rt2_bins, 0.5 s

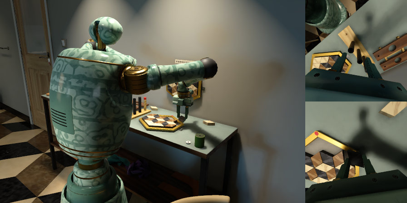R 512 -203 827, 0 0 -100, 21 -98 0, 37. L 433 145 913, 1 0 -100, 75 66 1, 56. Base. Camera -583 -883 1305, 74 61 -29, 64 -77 0

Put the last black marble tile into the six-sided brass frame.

0 120 145 124 127 128 90 187 110 222 126 128 129 142 124 128 128 128
